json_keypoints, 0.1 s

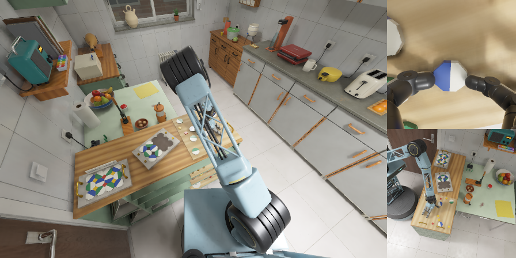R 658 79 22, 0 0 -100, 5 -100 0, 43, tips 0 -36 159, 30 122 159, 0 30 160, -30 121 161. Base. Camera 15 200 907, 62 -3 -79, -4 -100 0
{"arm": {"points": [658.1, 79.5, 142.4, 656.5, 110.8, 22.4, 659.9, 48.0, 22.4], "thumb": [0.0, -36.1, 159.2], "index": [30.3, 122.3, 158.9], "middle": [0.0, 30.2, 159.9], "ring": [-30.3, 120.5, 160.8]}, "base": [0.0, 0.0, 0.000]}

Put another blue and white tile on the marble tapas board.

{"arm": {"points": [658.1, 79.5, 142.4, 656.9, 103.3, 22.3, 659.5, 55.4, 22.4], "thumb": [0.0, -34.2, 157.8], "index": [30.3, 114.3, 164.9], "middle": [0.0, 27.5, 159.2], "ring": [-30.3, 117.5, 163.8]}, "base": [0.1, 0.0, 0.000]}
